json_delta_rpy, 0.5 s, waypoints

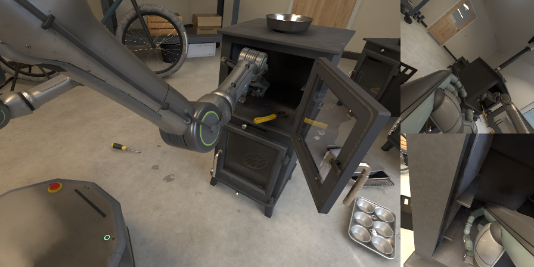R 811 -266 512, 8 20 -98, 100 -2 8, 2, tips 15 40 129, 28 66 129, 8 54 83, -11 49 75, -25 48 67. L 580 72 603, 0 -100 0, -100 0 1, 19, tips 20 -30 128, 20 -82 130, 7 -51 88, -12 -48 78, -26 -47 71. Camera 56 -580 921, 66 46 -59, 59 -81 3

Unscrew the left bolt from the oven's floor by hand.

{"right": {"position": {"x": 0.7, "y": 0.1, "z": -2.2}, "grip": 0.03, "thumb": {"thumb_x": -6.2, "thumb_y": -1.7, "thumb_z": 0.0}, "index": {"index_x": 4.2, "index_y": 3.0, "index_z": -0.2}, "middle": {"middle_x": 0.0, "middle_y": 0.0, "middle_z": -0.8}, "ring": {"ring_x": 0.0, "ring_y": 0.0, "ring_z": -0.5}, "little": {"little_x": -0.1, "little_y": 0.5, "little_z": -0.4}}, "left": {"position": {"x": 0.5, "y": 0.0, "z": -0.3}, "thumb": {"thumb_x": -0.1, "thumb_y": 0.1, "thumb_z": 0.0}, "index": {"index_x": -0.3, "index_y": 0.2, "index_z": -0.2}, "middle": {"middle_x": 0.0, "middle_y": 0.0, "middle_z": -0.2}, "ring": {"ring_x": -0.1, "ring_y": 0.2, "ring_z": -0.7}, "little": {"little_x": 0.2, "little_y": 0.1, "little_z": -0.7}}}
